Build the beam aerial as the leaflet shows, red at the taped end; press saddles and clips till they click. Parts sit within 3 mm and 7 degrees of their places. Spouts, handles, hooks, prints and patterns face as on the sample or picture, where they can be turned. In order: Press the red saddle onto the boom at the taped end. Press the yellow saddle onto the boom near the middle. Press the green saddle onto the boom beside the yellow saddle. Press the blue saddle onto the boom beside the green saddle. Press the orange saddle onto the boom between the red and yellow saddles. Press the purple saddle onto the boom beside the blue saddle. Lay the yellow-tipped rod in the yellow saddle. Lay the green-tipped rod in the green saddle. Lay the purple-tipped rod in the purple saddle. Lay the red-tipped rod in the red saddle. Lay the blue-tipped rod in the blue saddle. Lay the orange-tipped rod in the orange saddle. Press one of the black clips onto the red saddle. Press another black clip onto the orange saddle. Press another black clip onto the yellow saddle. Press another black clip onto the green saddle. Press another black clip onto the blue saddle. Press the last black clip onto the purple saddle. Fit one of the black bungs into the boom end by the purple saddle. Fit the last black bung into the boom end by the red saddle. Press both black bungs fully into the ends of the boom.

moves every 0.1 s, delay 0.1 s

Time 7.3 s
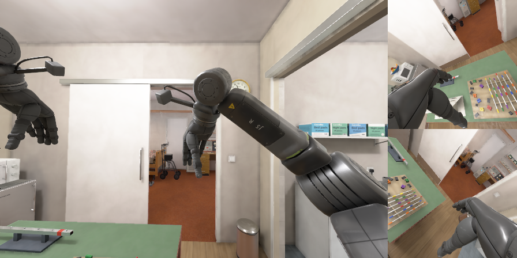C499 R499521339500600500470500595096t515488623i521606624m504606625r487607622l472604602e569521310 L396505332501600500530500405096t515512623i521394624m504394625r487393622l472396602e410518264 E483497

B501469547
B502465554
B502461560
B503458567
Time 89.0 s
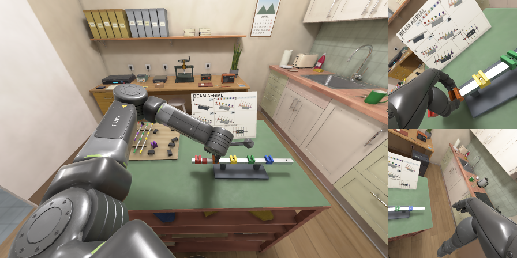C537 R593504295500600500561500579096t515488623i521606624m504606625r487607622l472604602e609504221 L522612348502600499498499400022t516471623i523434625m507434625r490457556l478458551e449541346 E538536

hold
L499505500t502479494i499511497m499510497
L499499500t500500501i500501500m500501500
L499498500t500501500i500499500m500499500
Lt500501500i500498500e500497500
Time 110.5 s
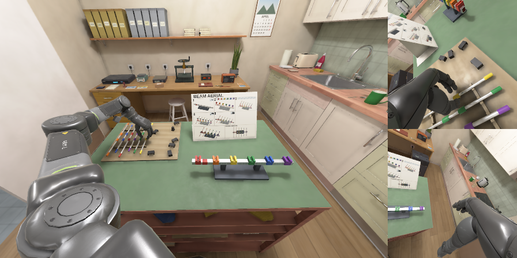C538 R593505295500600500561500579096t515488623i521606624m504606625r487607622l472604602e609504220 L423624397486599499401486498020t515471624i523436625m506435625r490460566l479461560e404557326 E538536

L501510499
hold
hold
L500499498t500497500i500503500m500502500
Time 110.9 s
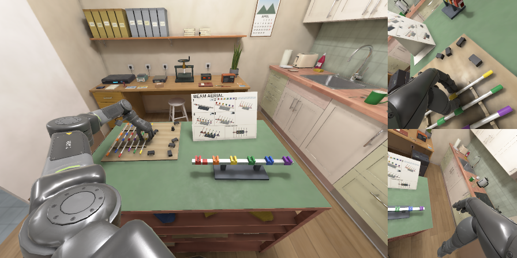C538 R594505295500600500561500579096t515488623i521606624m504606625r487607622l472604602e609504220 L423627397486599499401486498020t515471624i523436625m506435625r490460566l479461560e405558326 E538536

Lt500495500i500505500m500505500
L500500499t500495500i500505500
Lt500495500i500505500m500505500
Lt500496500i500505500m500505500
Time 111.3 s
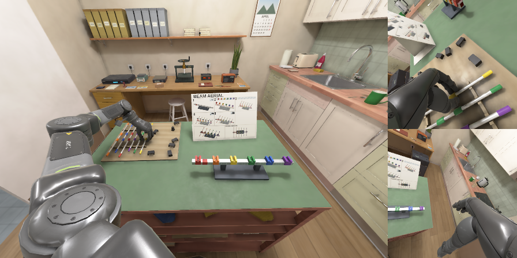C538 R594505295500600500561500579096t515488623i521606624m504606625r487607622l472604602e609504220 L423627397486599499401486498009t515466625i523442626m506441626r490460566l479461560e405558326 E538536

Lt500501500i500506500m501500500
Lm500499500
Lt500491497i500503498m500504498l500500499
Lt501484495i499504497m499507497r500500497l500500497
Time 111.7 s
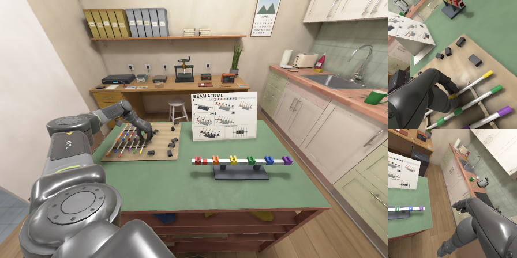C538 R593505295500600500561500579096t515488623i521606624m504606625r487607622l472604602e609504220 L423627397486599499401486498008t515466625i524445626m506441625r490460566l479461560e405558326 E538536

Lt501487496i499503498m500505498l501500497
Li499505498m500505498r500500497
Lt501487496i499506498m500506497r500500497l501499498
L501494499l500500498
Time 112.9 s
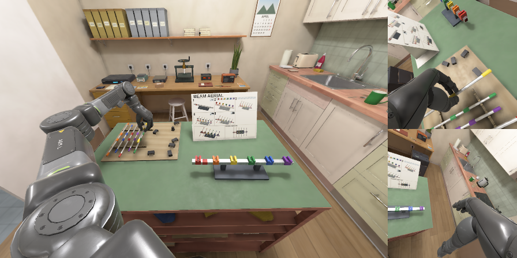C538 R594505295500600500561500579096t515488623i521606624m504606625r487607622l472604602e609504220 L431600392469595491405469499006t515464624i523444626m507442625r490459556l478459551e405553326 E538536

L543474471r500498499
L547485467502501499500
L550492466502501498500
L550497466502501498500
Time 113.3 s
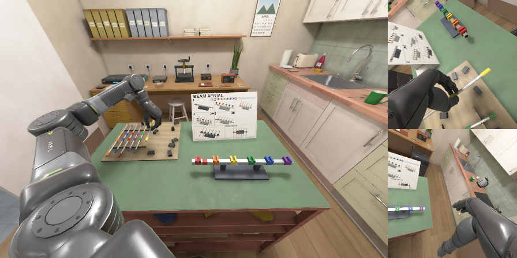C538 R593505295500600500561500579096t515488623i521606624m504606625r487607622l472604602e609504220 L447595382469595494405469500006t515464624i523444625m506442625r490457556l478458551e401552323 E538536

L550499466502501498500
L551499467502501498500
L551499468502501498500
L552499468502501498500
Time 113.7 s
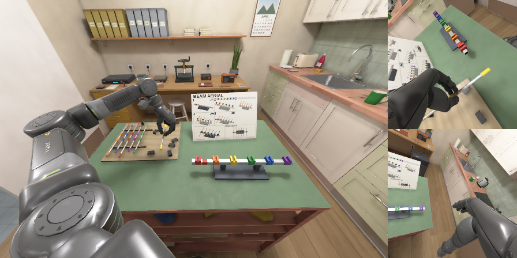C538 R593505295500600500561500579096t515488623i521606624m504606625r487607622l472604602e609504220 L467594369471596497404471500006t515464624i523444625m506442625r490457556l478458551e401553323 E538536

L552499469502501498500e512499512
L552499471502501498500e516498515
L553498473503502498500
L554499474503502498500
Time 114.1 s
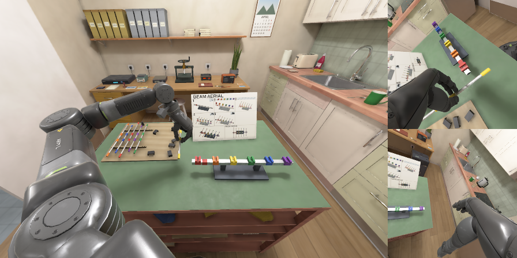C538 R593505295500600500561500579096t515488623i521606624m504606625r487607622l472604602e609504220 L490595357473596502404473501006t515464624i523444625m506442625r490457556l478458551e408552329 E538536

L556498475503501498500
L556499476502501498500
L555499477502501498500
L555499478503501498500t501483494i499508497e544499520
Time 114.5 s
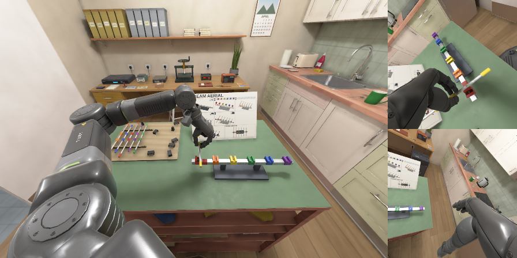C538 R593505295500600500561500579096t515488623i521606624m504606625r487607622l472604602e609504220 L509595350475597504403475502006t515464624i523444625m506442625r490457556l478458551e423554338 E538536

L556500477503501498500e546498518
L553501478504502496500e543499514
L548505479505502493500
L539510482507503489500
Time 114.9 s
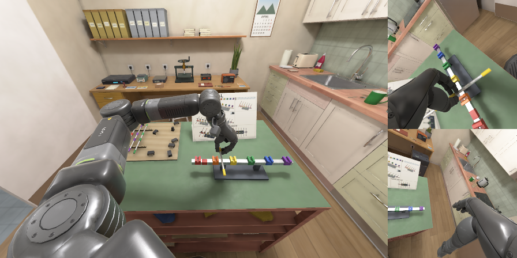C538 R593505295500600500561500579096t515488623i521606624m504606625r487607622l472604602e608504220 L532596341482598511402481503006t515464624i524444625m506442625r490457556l478458551e439554344 E538536

L532514484508503486500
L522516488508503486500
L513517491506503489500
L506515495504502493500
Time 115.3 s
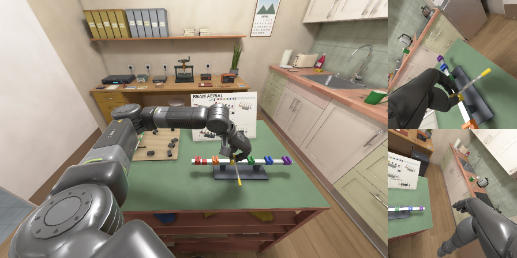C538 R593505295500600500561500579096t515488623i521606624m504606625r487607622l472604602e609504220 L541603337498598521400497506006t515464624i524444625m506442625r490457556l478458551e442559345 E538536

L503512498
L502508499
L501505499
hold
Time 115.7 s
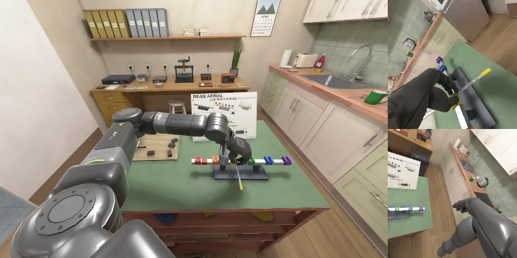C538 R593505295500600500561500579096t515488623i521606624m504606625r487607622l472604602e609504220 L542607337500598522400499506006t515464624i524444625m506442625r490457556l478458551e442562344 E538536

hold
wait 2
L499499499
L498499499
hold
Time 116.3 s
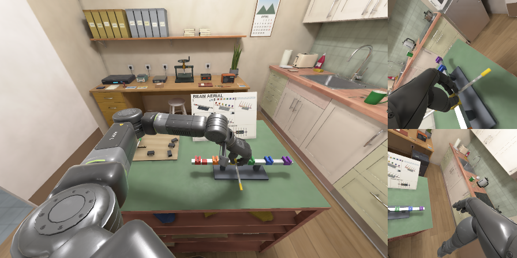C538 R593505295500600500561500579096t515488623i521606624m504606625r487607622l472604602e609504220 L542607337500598522400499506006t515464624i524444625m506442625r490457556l478458551e441562344 E538536

hold
hold
L501504498
L501510498500499499500
L501512498
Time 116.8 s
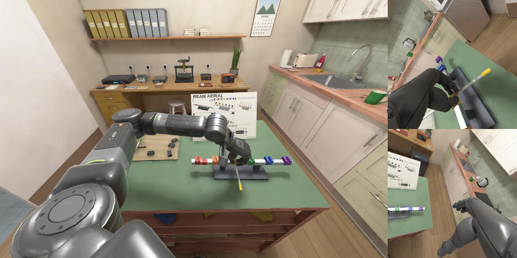C538 R593505295500600500561500579096t515488623i521606624m504606625r487607622l472604602e609504220 L542608337500598522400499506006t515464624i524444625m506442625r490457556l478458551e441563344 E538536

L500510499
L500505499
L500502499
L500499500499500500500
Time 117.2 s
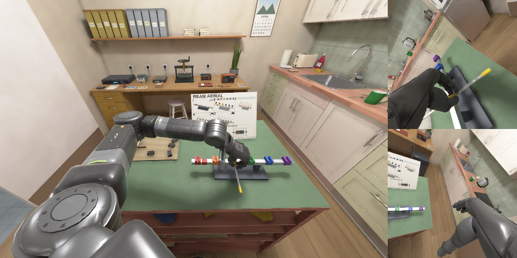C538 R593505295500600500561500579096t515488623i521606624m504606625r487607622l472604602e609504220 L542612337500598521400499505006t515464624i524444625m506442625r490457556l478458551e441564344 E538536

L500499502497500500500
L500498502492500500500
L500498502489500500500t500484494m500509495
L499498502487500500500
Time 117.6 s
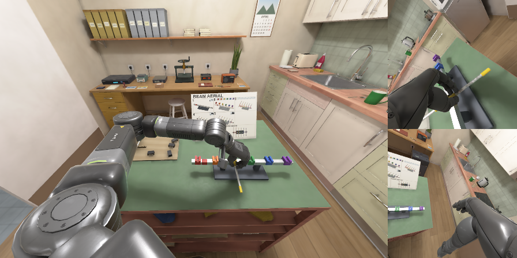C538 R593505295500600500561500579096t515488623i521606624m504606625r487607622l472604602e609504220 L542611338500599512400500505006t515464624i524444625m506442625r490457556l478458551e441564344 E538536

L500498502489500500500
L500498501493500500500
hold
hold
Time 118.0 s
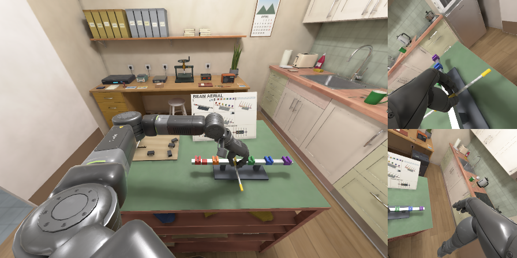C538 R593505295500600500561500579096t515488623i521606624m504606625r487607622l472604602e609504220 L542611338501600502400500505006t515464624i524444625m506443625r490457556l478458551e440564344 E538536

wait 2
Lt500487496i499506498m500506498
Lt500496499i500502499m500502499
Lt500501500i500499500m500499500
Lt500501500i500499500
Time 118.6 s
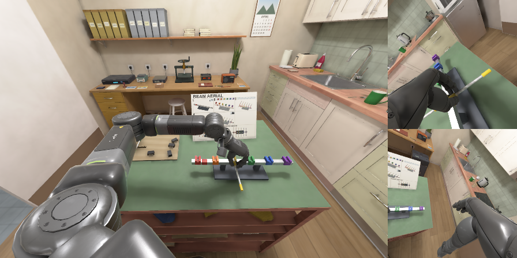C538 R593505295500600500561500579096t515488623i521606624m504606625r487607622l472604602e609504220 L542611338501600502400500505007t515465625i524444625m506442625r490457556l478458551e440564344 E538536

L499499499t500501500i500498500m500498500
Lt500502500i500497500m500498500
Lt500506500i500494500m500494500r500501501l500501501
Lt500506500i500493500m500494500r500501502l500500503
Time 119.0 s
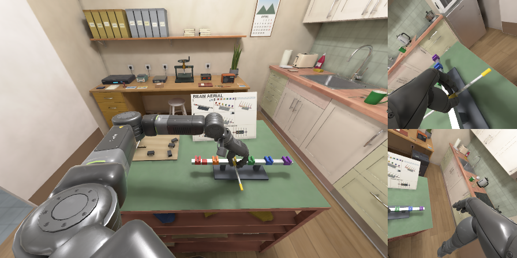C538 R593505295500600500561500579096t515488623i521606624m504606625r487607622l472604602e609504220 L542611338501600502400500505015t515469625i524439625m506438625r490457556l478459551e440564344 E538536

Lr500502506l500501503
Lr500501504l501503504
Lr500503504l501502505
Lr500502503l500500503
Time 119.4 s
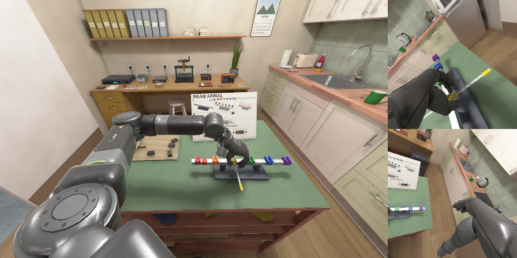C538 R593505295500600500561500579096t515488623i521606624m504606625r487607622l472604602e609504220 L542611338501600502400500505023t515472625i524434625m506434625r490459561l478461555e440564344 E538536

Lr500501503l500499503
Ll500500502
hold
Lr500499501
L500498499
L499492499r500499501
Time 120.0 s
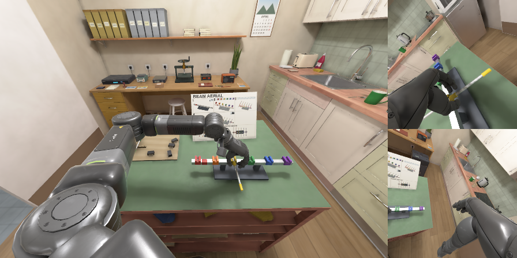C538 R593505295500600500561500579096t515488623i521606624m504606625r487607622l472604602e609504220 L542611338500600502400500505023t515473625i524434625m506434625r491460565l478461560e440564344 E538536

L497485500500500501500
L491478503500499504500e498484502
L483476507500499508500e497483501
L474479512501499513500e498481501
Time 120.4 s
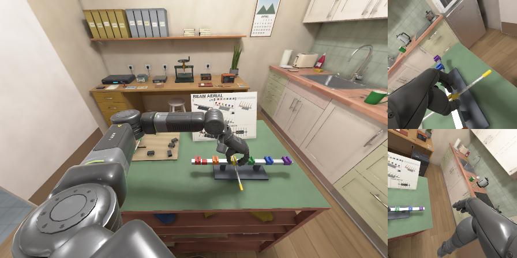C538 R593505295500600500561500579096t515488623i521606624m504606625r487607622l472604602e609504220 L538604339495600502400495504023t515473625i524434625m506434625r491460566l478461560e439559344 E538536

L468484515501500517500
L460492519500499516500
L454495522500499511500
L448499524500499506500
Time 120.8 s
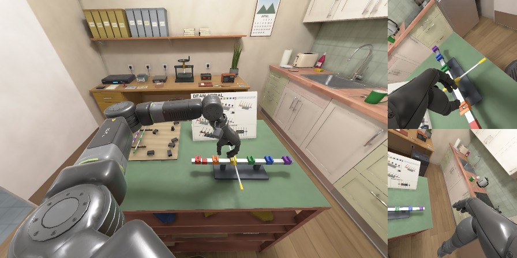C538 R593505295500600500561500579096t515488623i521606624m504606625r487607622l472604602e608504220 L523600347476597502403476503023t515473625i524434625m506434625r491460566l478461560e434555343 E538536

L447501523500499504500
L447503523500499503500
L448504524500499503500
L448503524500499503500
